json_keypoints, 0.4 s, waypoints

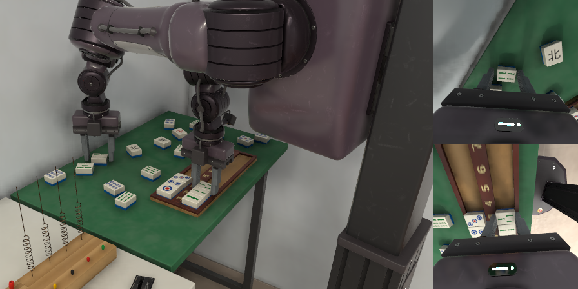R 297 -1 29, 0 0 -100, -98 -17 0, 39. L 601 67 20, 0 0 -100, -74 -67 0, 51. Base. Camera -237 686 568, 53 -72 -44, -78 -62 6
{"right": {"points": [296.9, -0.7, 149.0, 326.2, 4.2, 29.1, 268.2, -6.0, 28.9]}, "left": {"points": [601.0, 67.5, 140.2, 574.1, 43.3, 20.4, 627.0, 91.2, 20.1]}, "base": [0.0, 0.0, 0.000]}

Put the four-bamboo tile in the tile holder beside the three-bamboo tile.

{"right": {"points": [296.7, -0.7, 148.5, 331.3, 5.2, 28.6, 262.9, -6.7, 28.4]}, "left": {"points": [600.9, 67.6, 139.9, 582.1, 50.7, 20.0, 619.0, 84.1, 19.9]}, "base": [-0.2, 0.0, 0.000]}
